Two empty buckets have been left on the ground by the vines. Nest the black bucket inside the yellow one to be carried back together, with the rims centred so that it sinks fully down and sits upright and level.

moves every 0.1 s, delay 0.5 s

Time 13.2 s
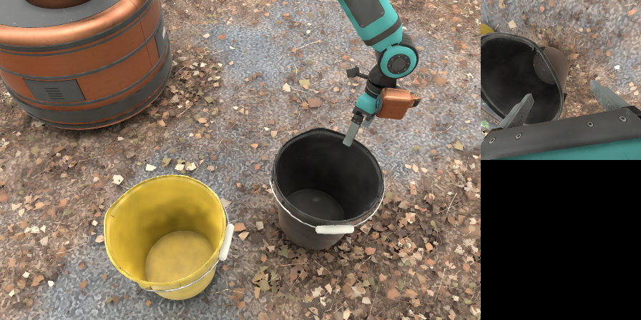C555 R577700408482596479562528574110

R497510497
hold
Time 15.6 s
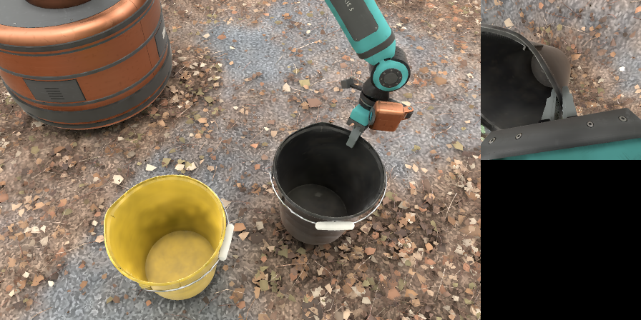C555 R575701405483597480562526574008

R485434487498506501500
R479437484498507501500
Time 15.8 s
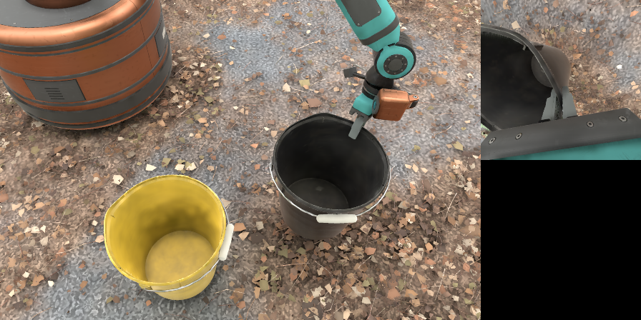C555 R574690405483596480562526574008

R474440482498507501500
R467444479498507500500
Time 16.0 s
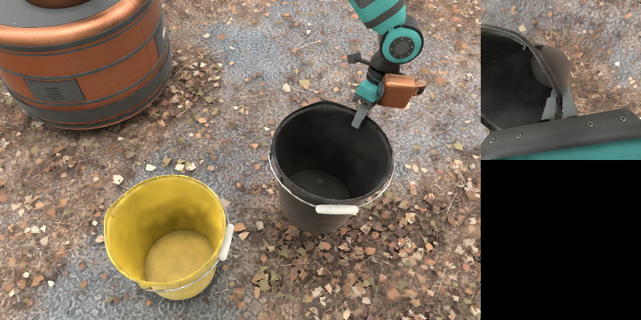C555 R573679404482596481564527572008

R463448477499508500500
R457455474499508501500
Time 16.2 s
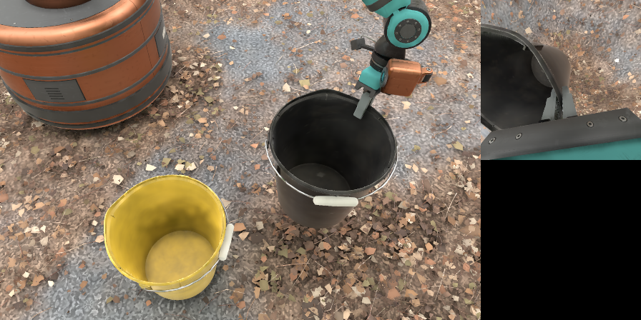C555 R571667402481596481567527569008

R453461472499509502500
R448469471498509502500
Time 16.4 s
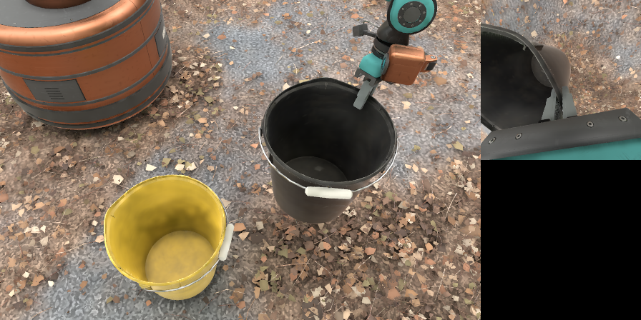C555 R567657399480596482570527566008

R446474470498509501500
R443479469498509501500
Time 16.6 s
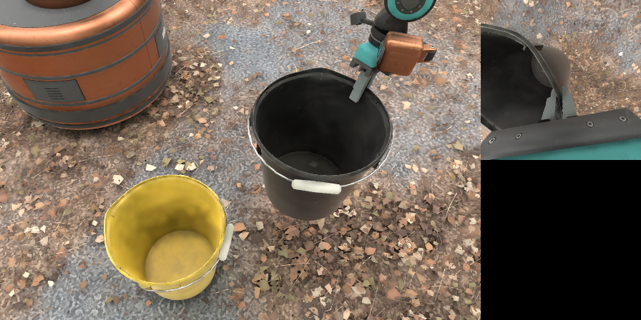C555 R561648395480596483573526563008

R443484469499508501500
R442489469499508502500
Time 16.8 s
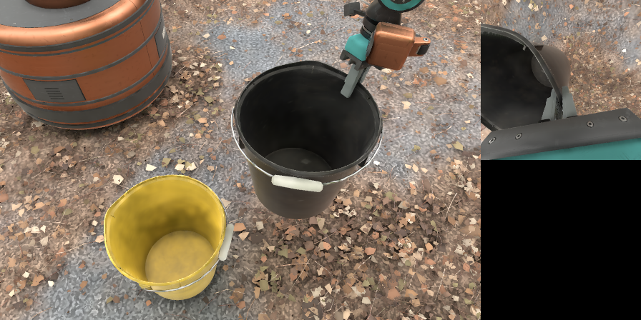C555 R553641390479596484577526558008

R441493469499508502500
R440497469499508502500
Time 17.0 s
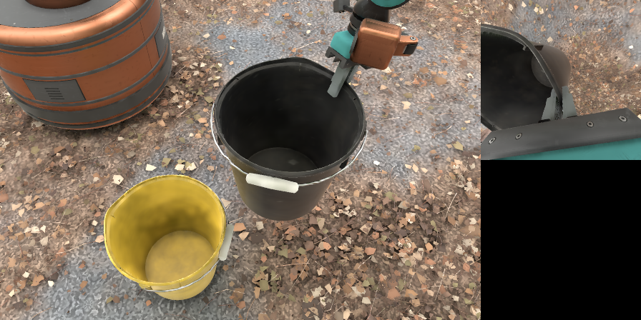C555 R543637385478596485580526554008

R441499469499508502500
R441501470499507502500
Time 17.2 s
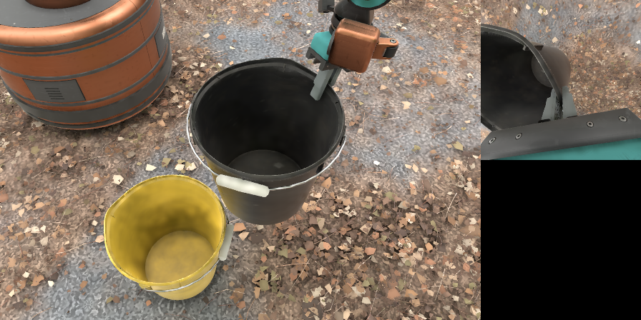C555 R534634379478597486583526549008

R441503472498506503500
R445503474498505502500
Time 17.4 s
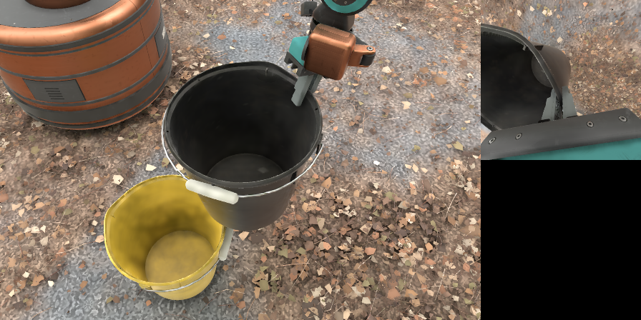C555 R524633374477597488585526545008

R450503478499504502500
R461502483499503502500
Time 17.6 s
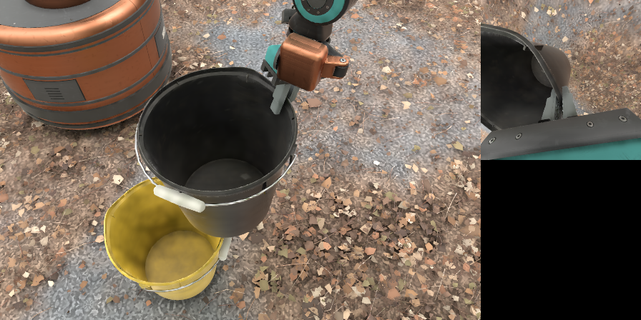C555 R513634368477597489587526541008

R471503488499502502500
R484500493
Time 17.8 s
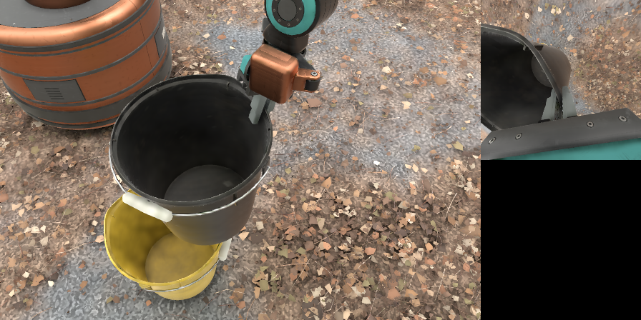C555 R506634364476597490589526538008

R493499497499501502500
R498497500
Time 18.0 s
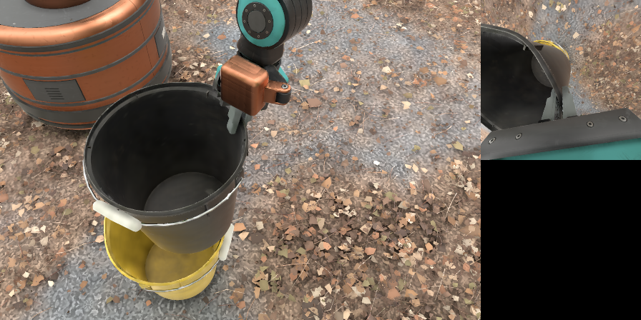C555 R494635358476597490590526535008

R499497500499500503500
hold
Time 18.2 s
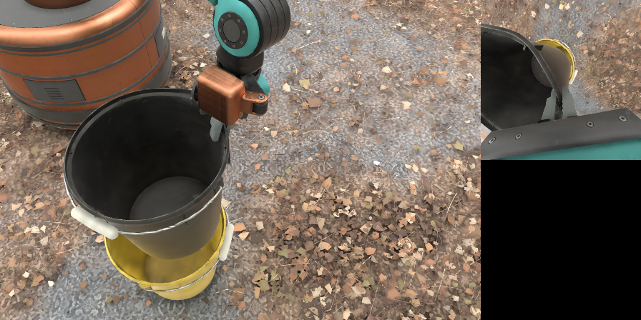C555 R488637356476597490590526534008

hold
R500505500499500503500
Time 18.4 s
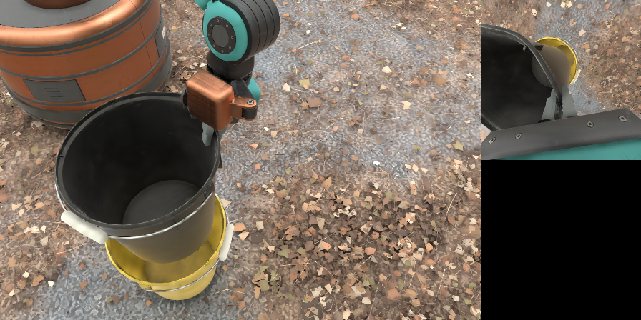C555 R487637355476597490591526533008

R499514500499500504500
R499530500499500505500
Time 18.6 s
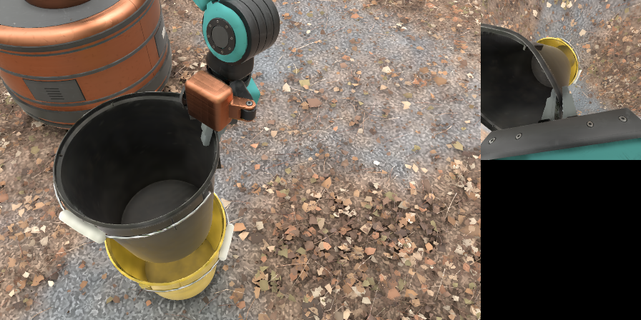C555 R486637355475596491591526533008

R499542500
R500552501
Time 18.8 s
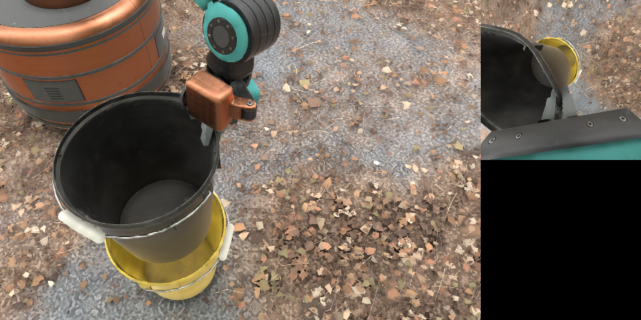C555 R486637355475596490590527533008

R500557501
R499559501
